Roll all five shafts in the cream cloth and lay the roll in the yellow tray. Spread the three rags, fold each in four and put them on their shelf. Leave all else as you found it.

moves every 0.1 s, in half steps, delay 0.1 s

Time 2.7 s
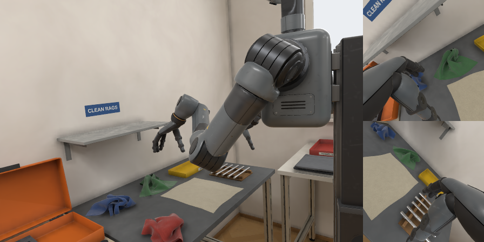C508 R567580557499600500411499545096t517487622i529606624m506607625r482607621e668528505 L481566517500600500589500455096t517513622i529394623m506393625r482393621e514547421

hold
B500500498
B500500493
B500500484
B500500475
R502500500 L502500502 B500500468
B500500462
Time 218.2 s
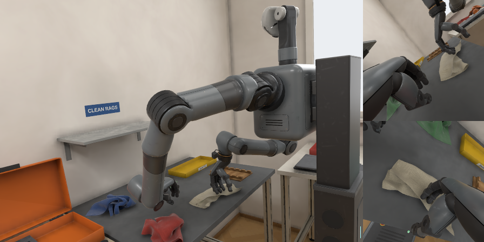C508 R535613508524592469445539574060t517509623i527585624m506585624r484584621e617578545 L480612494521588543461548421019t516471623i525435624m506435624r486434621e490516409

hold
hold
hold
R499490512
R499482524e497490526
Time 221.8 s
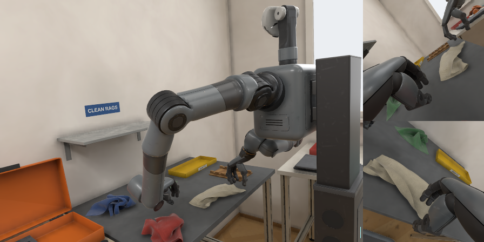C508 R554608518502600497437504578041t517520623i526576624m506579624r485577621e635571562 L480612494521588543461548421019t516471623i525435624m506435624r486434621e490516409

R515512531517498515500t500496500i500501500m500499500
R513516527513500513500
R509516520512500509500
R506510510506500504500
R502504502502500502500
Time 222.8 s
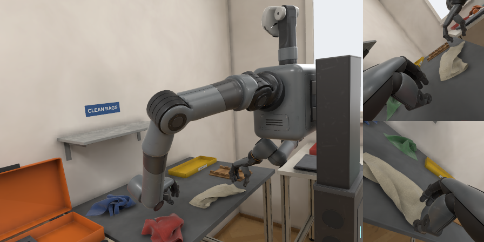C508 R557613525492599509436488576042t517518623i526575624m506576624r485575621e640568565 L480612494521588543461548421019t516471623i525435624m506435624r486434621e490516409

R498516500492500494500i500496500m500496500r500496500
R496518500490500494500t500499500i500501500m500501500e496498504
R496522502490500494500t500506499i500497500m500499500
R498524502494500494500t500500501i500499500m500498500
R500524500496500496500t500503500m500499500
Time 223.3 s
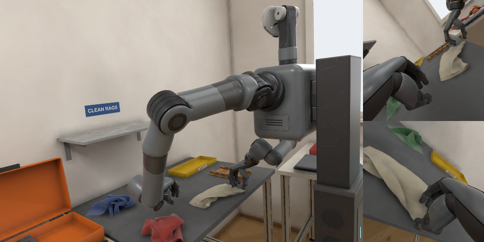C508 R556619525499600501436499577031t517524623i526571624m506572624r485571621e640568566 L480612494521588543461548421019t516471623i525435624m506435624r486434621e490516409

R500514500t501513497i499493499m500496499
Rt500502500i500500501m500500501r500498500
Rt500507499i500496500m500497500r500495500
Rt499493502i500503501m500500501r500501500
Ri500502500r500502500
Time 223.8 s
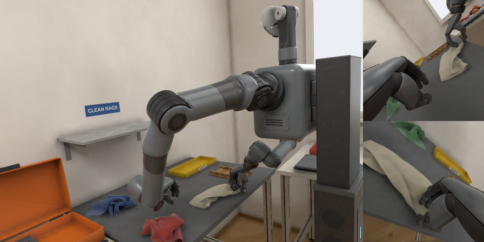C508 R556621525500600500436500577022t517530622i525567624m506570624r486567621e640568565 L480612494521588543461548421019t516471623i525435624m506435624r486434621e490516409

hold
hold
hold
hold
R500506500
R500512500
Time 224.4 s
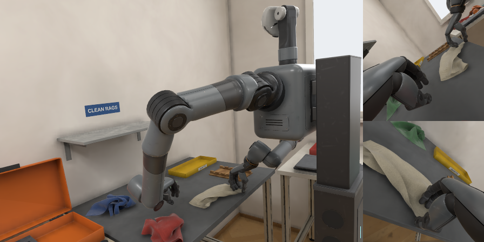C508 R556621525500600500436499577030t516524624i526570625m506570625r485570621e640568565 L480612494521588543461548421019t516471623i525435624m506435624r486434621e490516409

R500512500
R502510500
Rt501500500
R502508500
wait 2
Rt502500500
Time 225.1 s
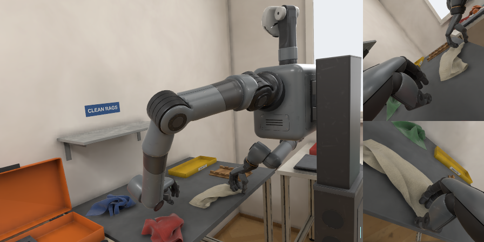C508 R556622525499600500436499577030t516524623i526570625m506570624r485570621e640568565 L480612494521588543461548421019t516471623i525435624m506435624r486434621e490516409

hold
Rt502499500m500500499
hold
Rt501502500i500497500m500497500r500497500
R500506502t501504500i500495500m500496500r500495500
Rr500495500
Rt500505500i500495500m500496500r500494500
R500508504t500505500i500495500m500496500r500494500
Ri500495500m500496500r500494500
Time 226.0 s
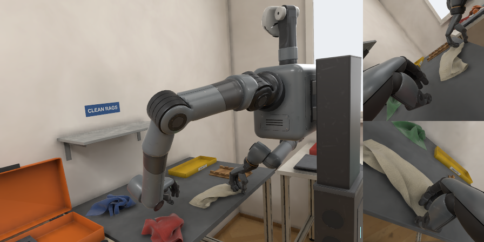C508 R555622525499600500436500577023t516525624i525564625m506565624r486563621e640568565 L480612494521588543461548421019t516471623i525435624m506435624r486434621e490516409

R500508506t501506500i500495500m500496500r501494500
R498506506t501507500i500495500m500496501r501494500
Rt501508500i499495500m500496501r501494500
R500508506t500509499i499494500m500495500r501494500
R500508506t500510499i499494500m500494500r501494500
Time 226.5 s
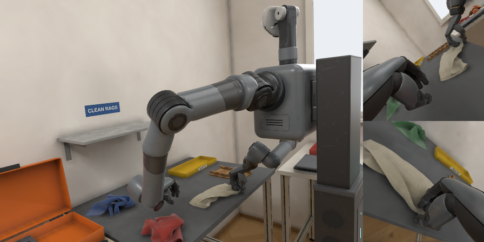C508 R555621525500600500436500577012t516529625i524557625m506558625r487554621e640568565 L480612494521588543461548421019t516471623i525435624m506435624r486434621e490516409

Rt500509499i499494500m500494500r500495499
R500506504t501508500i499494499m500494500
Rt501507500i500495499m500494500
R502508502t501509499
Rt501511499
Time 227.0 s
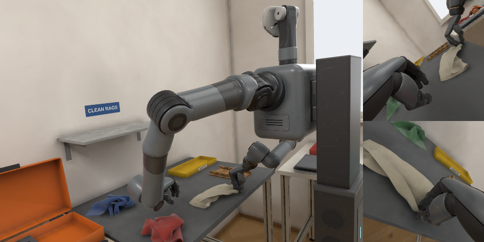C508 R555621525499600500436500577000t516536625i524550625m506550626r487548621e640568565 L480612494521588543461548421019t516471623i525435624m506435624r486434621e490516409

Rt502517494i499492497m500495497
Rt504529488i499484493m500492495
Rt505537482i498478490m500490494
hold
hold
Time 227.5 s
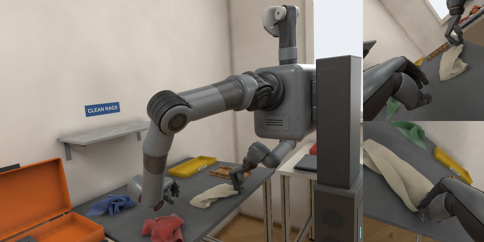C508 R555622525499600500436500577000t515541624i524550625m506547624r487548621e640568565 L480612494521588543461548421019t516471623i525435624m506435624r486434621e490516409

R502506502
hold
hold
R500490504
R496472508500500498500
R491458512
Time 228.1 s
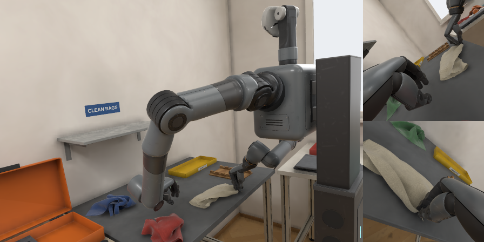C508 R554618527500600500436500577000t515541624i524550625m506547624r487548621e640568566 L480612494521588543461548421019t516471623i525435624m506435624r486434621e490516409

R491454514
R487452517
R485454521e485492515
R483458525e483490517
R481460529e487488515
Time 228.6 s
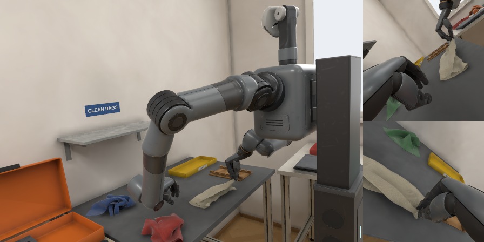C508 R551606532500600500436500577000t515541624i524550625m506547624r487548621e637566569 L480612494521588543461548421019t516471623i525435624m506435624r486434621e490516409

R479464531e487488513
R477468533500502500500e485490513
R476474537
R474478539
R476482535
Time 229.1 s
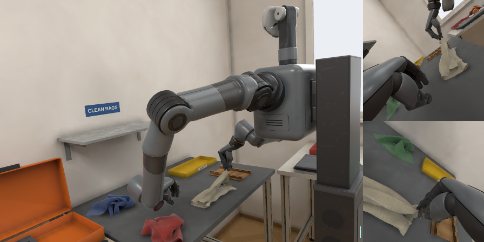C508 R544598541500600500436500577000t515541624i524550625m506547624r487548621e634563573 L480612494521588543461548421019t516471623i525435624m506435624r486434621e490516409

R481486527
R489492516
hold
hold
R500500500
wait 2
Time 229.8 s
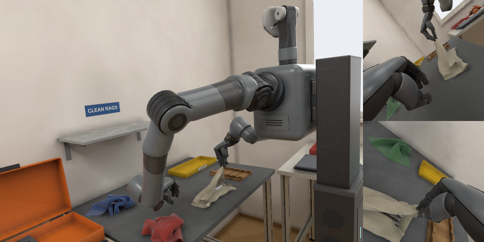C508 R542596545500600500436500577000t515542624i524550625m506547624r487548621e633562574 L480612494521588543461548421019t516471623i525435624m506435624r486434621e490516409

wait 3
R500500502
R494500510
R485498519
R481498525
R481500525e493488512
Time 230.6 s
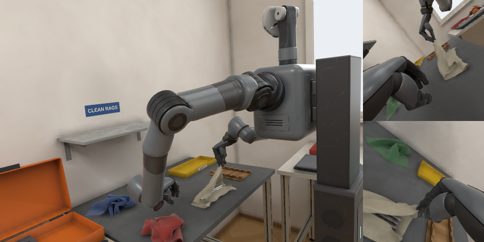C508 R539596548500600500436500577000t515542624i524549625m506547624r487548621e632561575 L480612494521588543461548421019t516471623i525435624m506435624r486434621e490516409

R481502527
R481504527
R481508527
R481508525
R483510523
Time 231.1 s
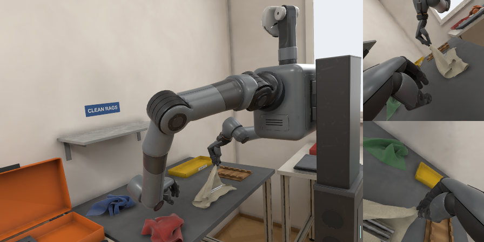C508 R534598555501600500436500577000t515542624i524549625m506547624r487548621e630559577 L480612494521588543461548421019t516471623i525435624m506435624r486434621e490516409

R487508519
R494504510
R498502504
hold
hold
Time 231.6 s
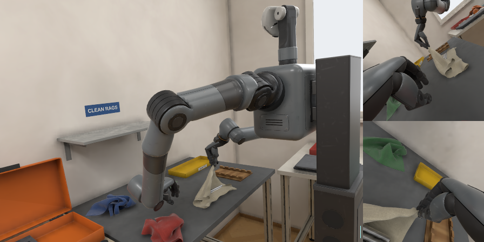C508 R532599558500600500436500577000t515542624i524549625m506547624r487548621e630559577 L480612494521588543461548421019t516471623i525435624m506435624r486434621e490516409

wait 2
Le504510494
Le513518483
Le515524481
Le515522483
Le515522485
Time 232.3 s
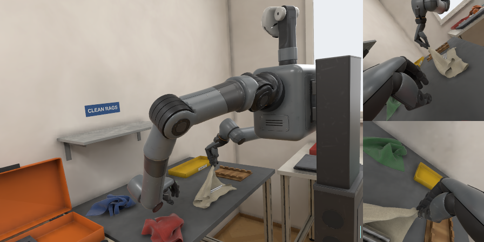C508 R532599558500600500436500577000t515542624i524549625m506547624r487548621e630559577 L480612494521588543461548421019t516471623i525435624m506435624r486434621e493520405

Le517522483
Le517526485
L504498502498496500500
L506498502498488500500e515506483
L510498504496482502500
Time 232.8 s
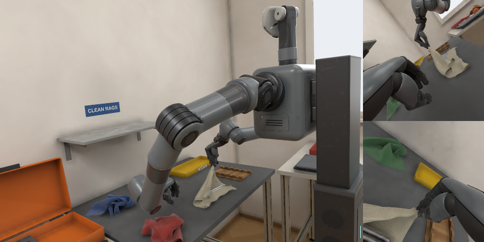C508 R532599558500600500436500577000t515542624i524549625m506547624r487548621e630559577 L481612494520588543463547420019t516471623i525435624m506435624r486434621e497524401

L514498507496478502500
L514496509496474502500
L516496509494474502500
L516496509494474502500
L516496509494474502500
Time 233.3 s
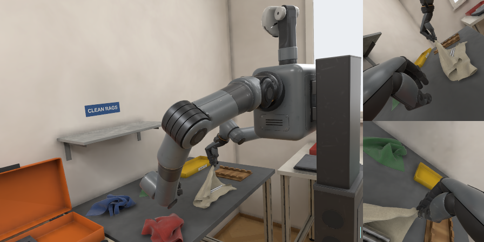C508 R532599558500600500436500577000t515542624i524549625m506547624r487548621e630559577 L484611496508591541484542411019t516471623i525435624m506435624r486434621e502522394

L516498509494474502500
L516498509494474502500
L516498509494474500500
L514496509494474500500
L514496509496474502500
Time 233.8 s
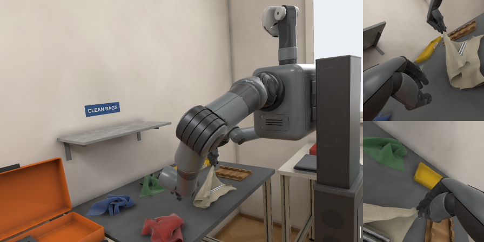C508 R532599558500600500436500577000t515542624i524549625m506547624r487548621e630559577 L488611498499593537504537407019t516471623i525435624m506435624r486434621e513529387

L514498509496474500500
L514500509494474500500
L514502509494474500500
L514504509496472500500
L516504511496474500500
